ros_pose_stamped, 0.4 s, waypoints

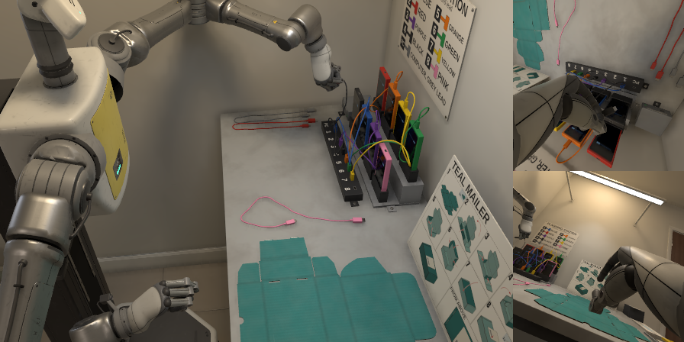R 275 -237 99, 84 31 -44, 47 -2 88, 9, tips 17 33 122, 18 68 124, 7 47 81, -11 44 71. L 730 415 235, 71 39 -58, 19 69 70, 0, tips 19 -44 123, 20 -58 124, 7 -48 68, -11 -46 61. Base. Camera 398 -912 1025, 3 76 -65, 100 -8 -4
right_pose: {position: {x: 0.2755, y: -0.2373, z: 0.0994}, orientation: {x: 0.546, y: 0.649, z: 0.460, w: 0.262}}
right_gripper: {position: 0.0089}
right_thumb: {thumb_x: 0.0167, thumb_y: 0.0326, thumb_z: 0.1220}
right_index: {index_x: 0.0180, index_y: 0.0684, index_z: 0.1238}
right_middle: {middle_x: 0.0072, middle_y: 0.0470, middle_z: 0.0806}
right_ring: {ring_x: -0.0107, ring_y: 0.0438, ring_z: 0.0715}
left_pose: {position: {x: 0.7300, y: 0.4153, z: 0.2350}, orientation: {x: 0.232, y: 0.859, z: 0.317, w: 0.328}}
left_gripper: {position: 0.0000}
left_thumb: {thumb_x: 0.0186, thumb_y: -0.0442, thumb_z: 0.1227}
left_index: {index_x: 0.0195, index_y: -0.0576, index_z: 0.1238}
left_middle: {middle_x: 0.0074, middle_y: -0.0483, middle_z: 0.0680}
left_ring: {ring_x: -0.0107, ring_y: -0.0463, ring_z: 0.0609}
base: {forward: 0.0000, left: 0.0000, turn_left: 0.000}

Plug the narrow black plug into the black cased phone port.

right_pose: {position: {x: 0.2756, y: -0.2380, z: 0.0992}, orientation: {x: 0.546, y: 0.647, z: 0.463, w: 0.262}}
right_gripper: {position: 0.0093}
right_thumb: {thumb_x: 0.0169, thumb_y: 0.0327, thumb_z: 0.1220}
right_index: {index_x: 0.0179, index_y: 0.0683, index_z: 0.1238}
right_middle: {middle_x: 0.0071, middle_y: 0.0471, middle_z: 0.0807}
right_ring: {ring_x: -0.0108, ring_y: 0.0440, ring_z: 0.0712}
left_pose: {position: {x: 0.7849, y: 0.4218, z: 0.2349}, orientation: {x: 0.049, y: 0.846, z: 0.234, w: 0.477}}
left_thumb: {thumb_x: 0.0235, thumb_y: -0.0790, thumb_z: 0.0997}
left_index: {index_x: 0.0276, index_y: -0.0255, index_z: 0.0968}
left_middle: {middle_x: 0.0074, middle_y: -0.0484, middle_z: 0.0689}
left_ring: {ring_x: -0.0107, ring_y: -0.0463, ring_z: 0.0608}
base: {forward: 0.0000, left: 0.0001, turn_left: 0.001}
